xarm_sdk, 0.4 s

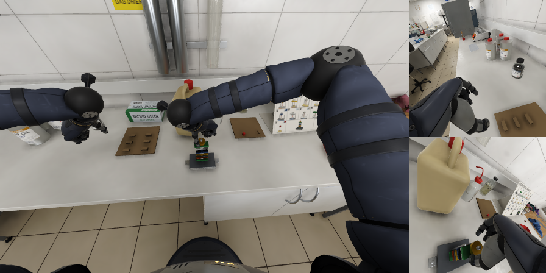R 501 -1 152, 0 0 -100, 80 -60 0, 29, tips 9 13 125, 15 71 125, 6 44 74, -10 40 66, -21 39 59. L 495 400 202, 39 7 -92, 17 -98 0, 39, tips 15 -9 124, 15 -84 125, 7 -44 74, -10 -40 66, -21 -39 60. Base. Camera 127 -2 561, 68 -2 -73, -3 -100 0
right.set_servo_cartesian([501.0, -1.2, 152.2, -179.8, 0.2, 52.8])
right.set_gripper_position(260)
right.move_thumb(9.3, 13.2, 124.6)
right.move_index(15.3, 71.3, 125.4)
right.move_middle(6.4, 43.8, 74.1)
right.move_ring(-10.1, 40.4, 66.2)
right.move_little(-21.1, 39.4, 59.3)
left.set_servo_cartesian([494.7, 399.8, 202.4, -179.9, -23.2, 10.0])
left.set_gripper_position(349)
left.move_thumb(15.2, -9.3, 124.5)
left.move_index(14.7, -83.8, 125.3)
left.move_middle(6.6, -43.7, 74.2)
left.move_ring(-9.7, -40.3, 65.8)
left.move_little(-21.0, -38.8, 59.8)
base.move(0.0, 0.0, 0.0)

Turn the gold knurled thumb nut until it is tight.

right.set_servo_cartesian([494.2, 22.7, 151.6, -180.0, 0.0, 52.4])
right.set_gripper_position(154)
right.move_thumb(17.4, 24.4, 124.6)
right.move_index(15.2, 70.6, 124.9)
right.move_middle(6.3, 43.8, 74.2)
right.move_ring(-10.2, 39.8, 65.8)
right.move_little(-20.8, 39.5, 59.4)
left.set_servo_cartesian([496.7, 399.7, 201.4, -179.9, -23.0, 10.0])
left.set_gripper_position(344)
left.move_thumb(14.4, -9.8, 124.5)
left.move_index(14.7, -83.8, 125.9)
left.move_middle(6.6, -43.7, 73.7)
left.move_ring(-9.8, -40.2, 66.3)
left.move_little(-20.9, -39.2, 59.7)
base.move(0.3, 0.0, 0.0)
